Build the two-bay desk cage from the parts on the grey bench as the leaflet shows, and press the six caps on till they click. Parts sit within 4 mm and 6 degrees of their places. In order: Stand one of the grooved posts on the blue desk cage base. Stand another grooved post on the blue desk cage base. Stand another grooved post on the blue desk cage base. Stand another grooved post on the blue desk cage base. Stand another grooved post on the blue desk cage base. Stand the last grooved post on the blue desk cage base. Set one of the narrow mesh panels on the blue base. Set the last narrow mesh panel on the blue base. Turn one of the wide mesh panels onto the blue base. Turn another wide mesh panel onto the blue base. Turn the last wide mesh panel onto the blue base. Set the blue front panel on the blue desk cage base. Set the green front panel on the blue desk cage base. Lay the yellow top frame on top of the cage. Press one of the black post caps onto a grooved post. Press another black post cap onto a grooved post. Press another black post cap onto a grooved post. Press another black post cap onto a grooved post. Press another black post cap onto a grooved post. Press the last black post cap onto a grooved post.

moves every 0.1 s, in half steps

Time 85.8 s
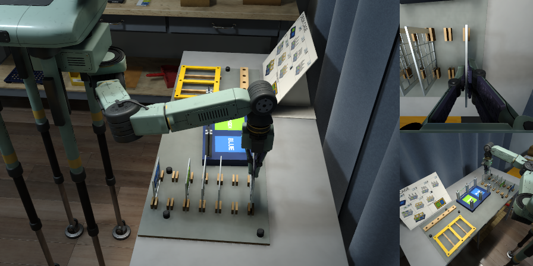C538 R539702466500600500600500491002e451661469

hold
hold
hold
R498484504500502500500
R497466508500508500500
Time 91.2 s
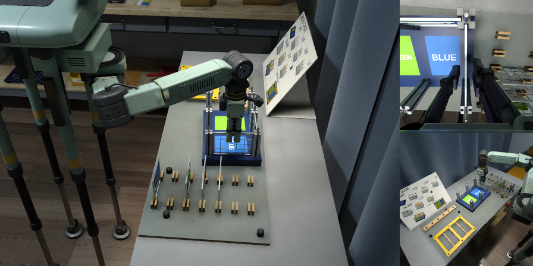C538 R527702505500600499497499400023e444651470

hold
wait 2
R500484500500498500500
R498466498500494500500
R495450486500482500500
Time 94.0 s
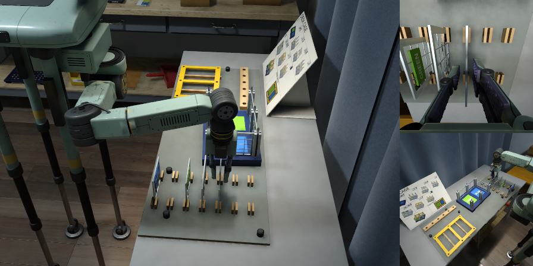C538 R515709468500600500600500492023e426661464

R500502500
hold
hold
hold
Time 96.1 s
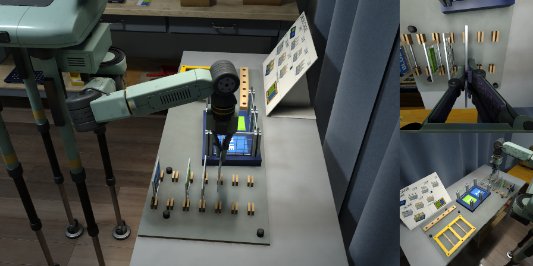C538 R515690470500600501599500488002e428651467

R510420547498532500500e524456520
R513430565500542500500e533474515
R514442577500548502500e541486511
R517458583500552502500e541484513
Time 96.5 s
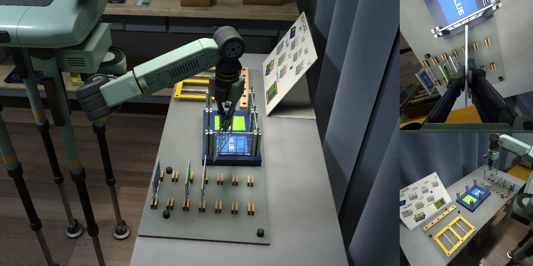C538 R519673486500600499589500454002e435645471

R517474583500554500500e537482515
R517482585498556500500e536480519
R517488585498556500500e538480521
R517492583500556500500e542490517
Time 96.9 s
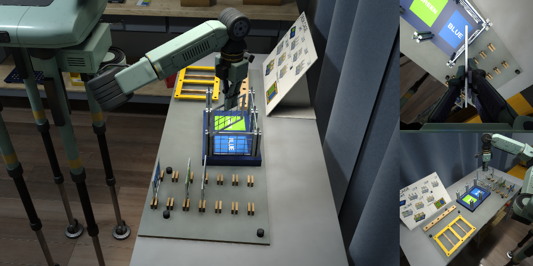C538 R522669504499600498562499422002e443640475

R517494587502556500500e546492518
R517496587500556500500e540478527
R515496585500556502500e535468533
R514498577500552502500e540484527
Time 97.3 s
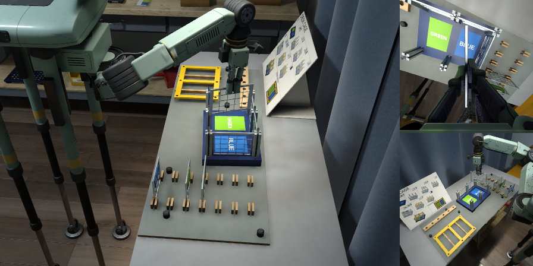C538 R526668523497600498524499403002e452635481

R514500573500548500500e542496523
R513504559500540500500e538504517
R507508542502528500500e531514507
R504520522502514500500e520518498
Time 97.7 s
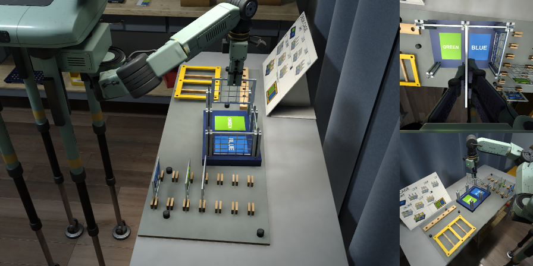C538 R528670535497600499498499400002e460636485

R502528506500504500500e505516494
R500526502
R500518500
R500508500
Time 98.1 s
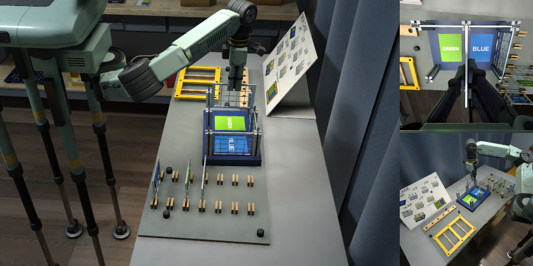C538 R528675535497600499498499400002e461639483

R500502500
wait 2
R500502500
R498504500
R500508500
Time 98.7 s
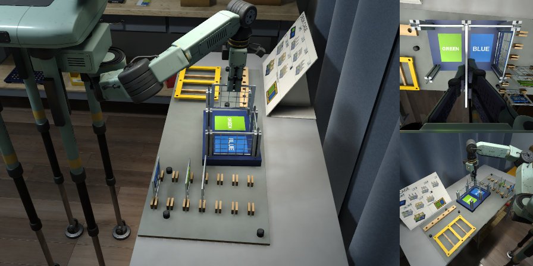C538 R528676535497600499498499400002e461639483

R502508500
R504510500
R504510500
R502508500
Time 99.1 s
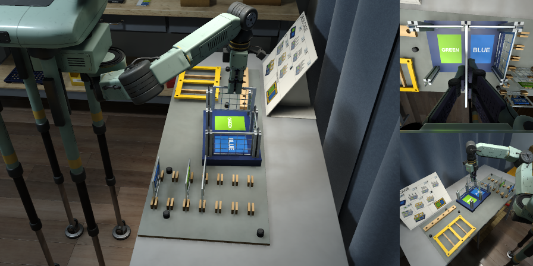C538 R529678535497600499498499400002e462640483

R500508500
R500508500502502498500
hold
R500500500500500500500
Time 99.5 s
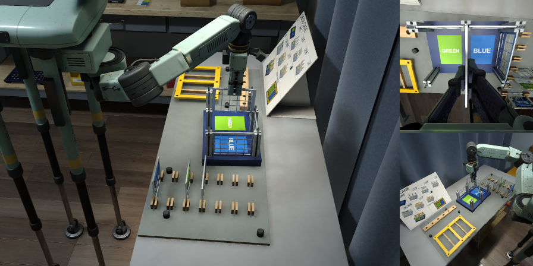C538 R529679535497600500497500400002e461641482

hold
R500500500
R500508500
R498524500
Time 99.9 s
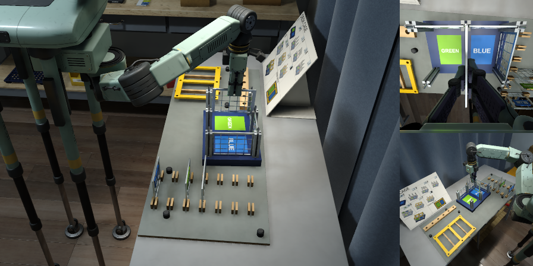C538 R529680535497600499497499400002e461641482

R498542500500500498500
R496556500500500496500
R496560500
R498558500
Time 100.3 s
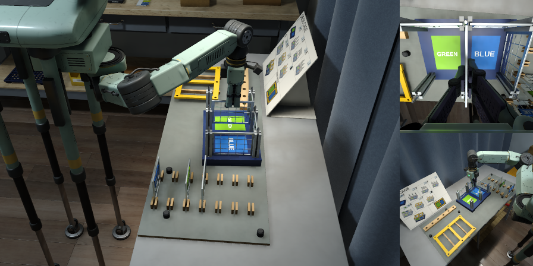C538 R528693535499600499497499400002e460645479

R498550500500500498500
R498540500
R498526500502500498500
R498518498
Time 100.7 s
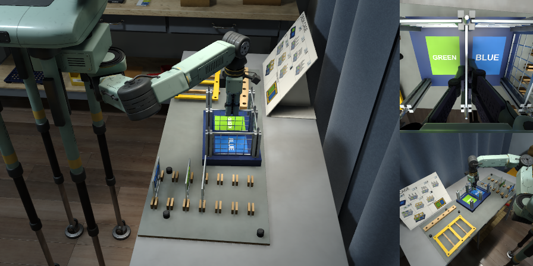C538 R528701535500600499497499400002e460649477

R498510500500500500517
R500504500
hold
hold
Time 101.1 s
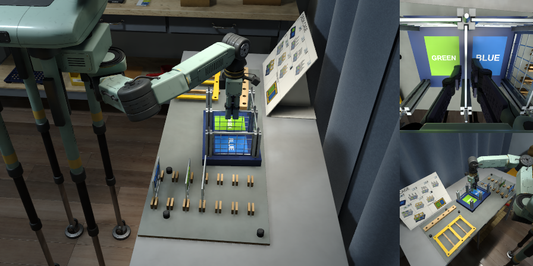C538 R528702535500600499497499400022e460650477

hold
hold
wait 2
R500484500
R500466498500498500500
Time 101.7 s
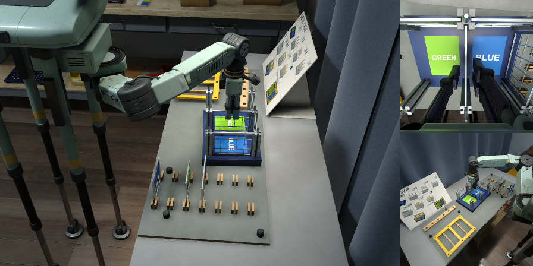C538 R528701535500600499497499400023e460649477

R495450488500492500500
R490442473500482500500
R482448449500466500500
R474462428500452500500
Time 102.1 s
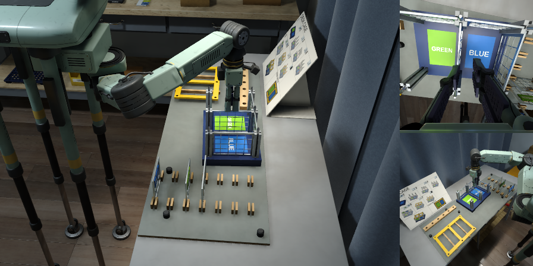C538 R525689529501600499512499401023e455647476

R471480418502446500500
R469492414500444500500e443526471
R469502414498446502500e438512477
R467506414498444502500e434506481
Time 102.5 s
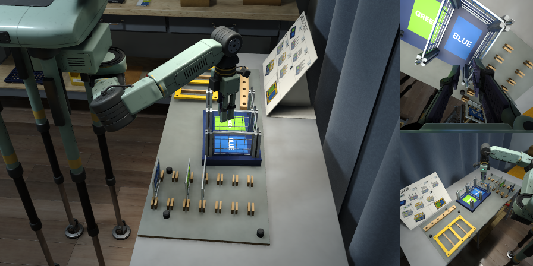C538 R518686510501600500552499414023e442652469

R469510416500444502500e435500487
R469512412500442500500e431494492
R469516414500442500500e437506491
R469518416498444500500e443506495
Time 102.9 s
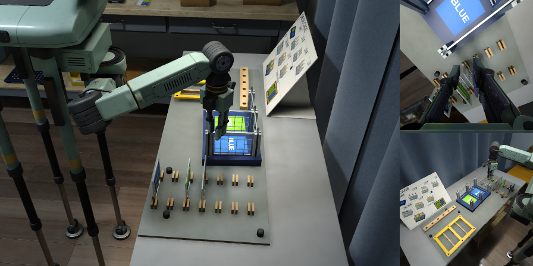C538 R511689491501600501583500444023e428653466

R469526414498444502500e450508496
R469534418500446502500e452506498
R474548428500452500500e457518496
R479556442498460500500
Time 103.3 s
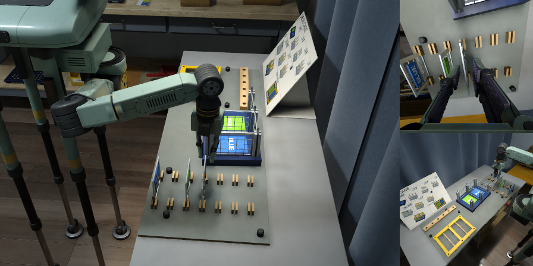C538 R505697474500600501598500481023e417656466

R489556467498476500500
R495552486
R498536498500498500500
R500522500
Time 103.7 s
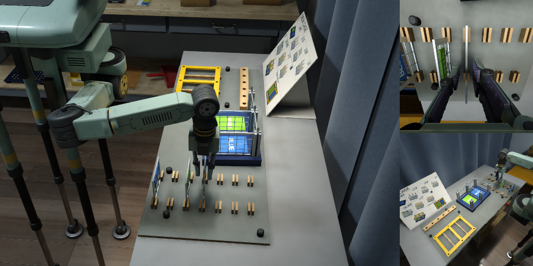C538 R503707469500600501600500491023e414663464

R500510500
hold
hold
hold
R500500500498500500477
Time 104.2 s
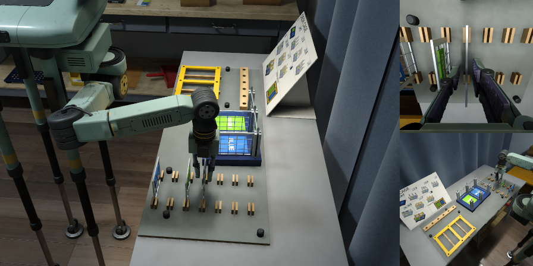C538 R503709469500600501600500492023e414663464

R500502500
hold
hold
hold
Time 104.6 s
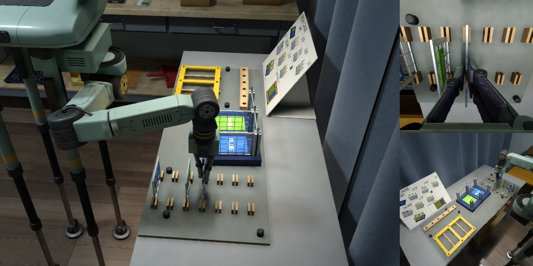C538 R503709469500600500600500492003e414663464

hold
hold
hold
hold
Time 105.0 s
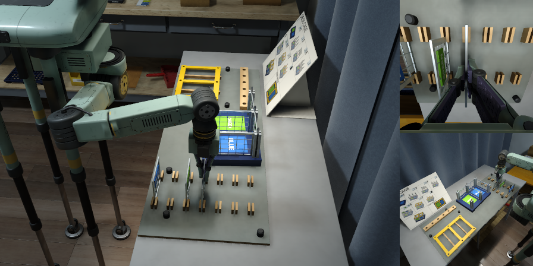C538 R503709469500600500600500492003e414663464

hold
hold
R498500502
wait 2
R500486500
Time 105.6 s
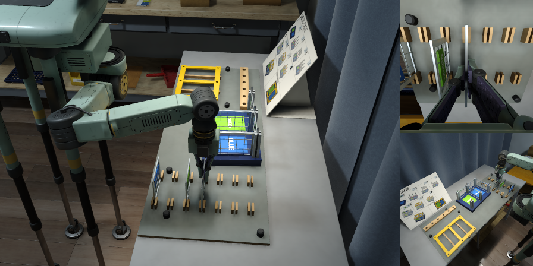C538 R503709469500600500600500492002e414663464

R500472500
R498466500
R498468500
R498480500
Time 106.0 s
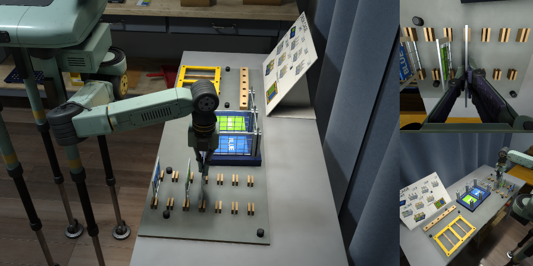C538 R503703469500600500600500492002e415660465

hold
hold
hold
hold
R502484500
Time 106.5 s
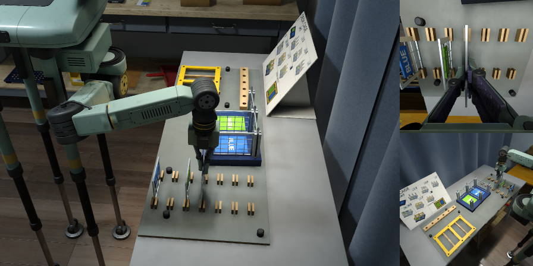C538 R503702469500600500600500492002e415660465

R502464502
R503440510500504500500
R503422518500508500500
R509412531500514500500
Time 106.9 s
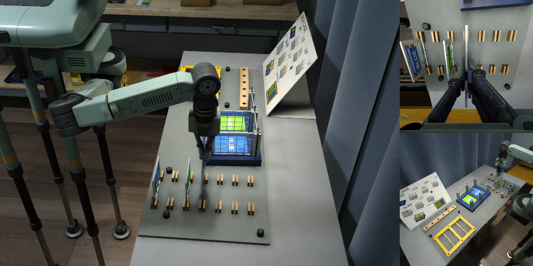C538 R504689471500600500599500489002e417653467

R512416547500522500500
R517426565500528500500e537466513
R520440577500534500500e551488506
R523456586500540500500e557492505
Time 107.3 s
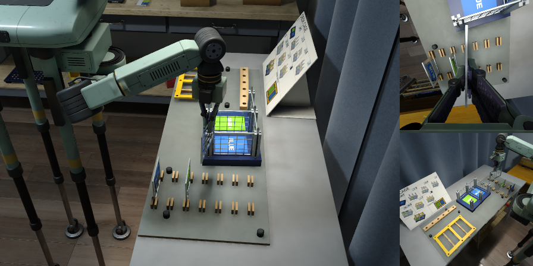C538 R507673485500600500595500468002e425646469

R526470592500542500500e557488509
R526482596500544500500e557486513
R526490600500546502500e558482519
R528496598500544500500e558480523
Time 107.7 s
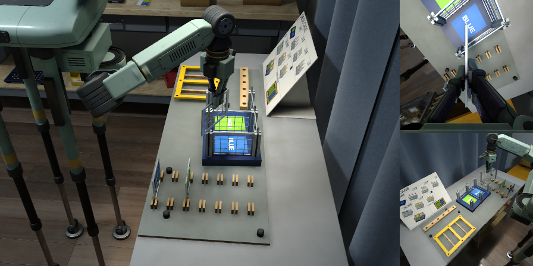C538 R513668506499600499579500438002e438642473

R528498598500544500500e552472528
R526498600500546500500e551464536
R526500600500546500500e561478535
R527500602500546500500e567484537
